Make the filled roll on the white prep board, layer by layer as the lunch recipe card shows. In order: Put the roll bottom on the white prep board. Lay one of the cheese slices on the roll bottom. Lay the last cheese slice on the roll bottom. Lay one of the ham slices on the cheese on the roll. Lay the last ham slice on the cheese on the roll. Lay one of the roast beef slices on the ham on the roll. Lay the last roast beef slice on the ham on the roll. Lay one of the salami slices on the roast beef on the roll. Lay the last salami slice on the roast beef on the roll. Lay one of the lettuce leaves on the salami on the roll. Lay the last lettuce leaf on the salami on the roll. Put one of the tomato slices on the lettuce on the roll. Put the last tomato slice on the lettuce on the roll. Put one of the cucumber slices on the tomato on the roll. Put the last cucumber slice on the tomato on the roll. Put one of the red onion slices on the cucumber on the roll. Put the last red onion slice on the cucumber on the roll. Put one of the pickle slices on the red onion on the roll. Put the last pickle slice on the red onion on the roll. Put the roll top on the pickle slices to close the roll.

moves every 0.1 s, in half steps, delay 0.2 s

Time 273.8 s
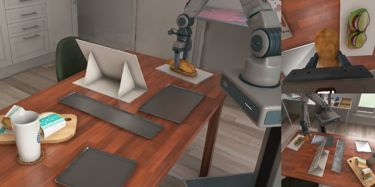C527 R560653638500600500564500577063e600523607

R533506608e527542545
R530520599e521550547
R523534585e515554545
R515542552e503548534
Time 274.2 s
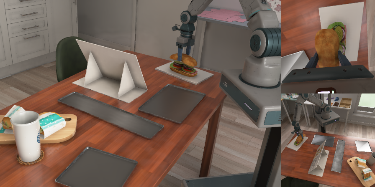C527 R569654664500600499567501574063e606531616

R505542520e495534519
R499528502e494518509
R499512498502500501527e497506503
R501504498
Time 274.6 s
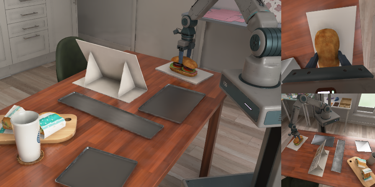C527 R571663673500600499567501574063e608541624

hold
R500500500
hold
hold
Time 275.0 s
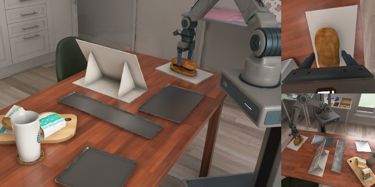C527 R571664673500600500567500574090e608542625

hold
R500482500
R501464498
R505440491
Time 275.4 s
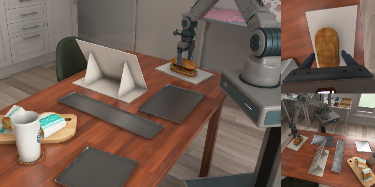C527 R571664673500600500567500574090e608542625

R510428480501500498506
R519426460
R526434441500500500509
R532446426
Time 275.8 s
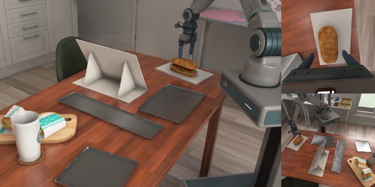C527 R573651670500600501567499574096e610534620

R536458419498500499506
R536468421e529446446
R532474428
R525480445
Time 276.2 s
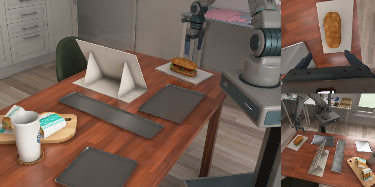C527 R579641657500600501567500574109e615519607

R517486461
R508494479
hold
hold
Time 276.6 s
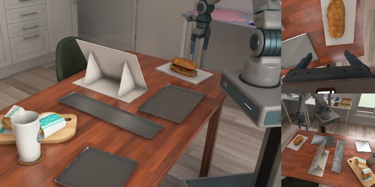C527 R584636644500600500567500574109e618512598

hold
hold
hold
hold
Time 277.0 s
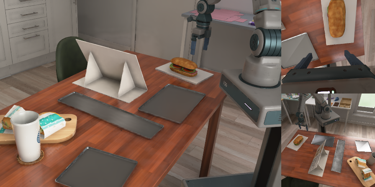C527 R584636643500600500567500574109e618511598

hold
hold
hold
hold
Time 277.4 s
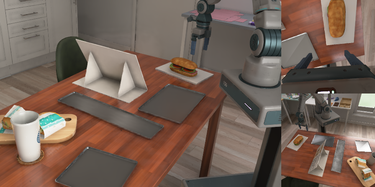C527 R584636643500600500567500574109e618511598

hold
hold
hold
hold
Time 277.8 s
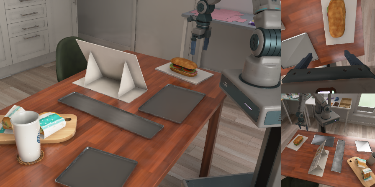C527 R584636643500600500567500574109e618511598

done
